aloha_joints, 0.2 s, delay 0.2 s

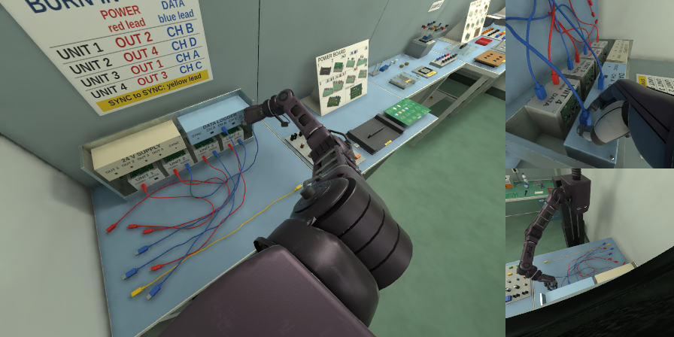R joints 21 54 -1 64 100 -62 -127, 540 -453 1030, 73 -15 -67, 21 98 0, 8, tips 13 28 104, 12 58 106, 5 38 53, -9 37 47, -18 35 43. Torso joints 815. Base. Head -45 55. Camera 101 -55 1525, 41 -40 -82, -71 -71 0
[0.360, 0.938, -0.024, 1.114, 1.754, -1.078, -2.222, 0.10, 0.013, 0.028, 0.104, 0.012, 0.058, 0.106, 0.005, 0.038, 0.053, -0.009, 0.037, 0.047, -0.018, 0.035, 0.043, 0.815, 0.000, 0.000, 0.000, -0.784, 0.961]

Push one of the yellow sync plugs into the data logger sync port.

[0.333, 0.947, -0.010, 1.143, 1.759, -1.073, -2.209, 0.19, 0.013, 0.020, 0.104, 0.013, 0.059, 0.105, 0.005, 0.036, 0.060, -0.008, 0.034, 0.052, -0.018, 0.033, 0.047, 0.815, 0.000, 0.000, 0.000, -0.782, 0.961]
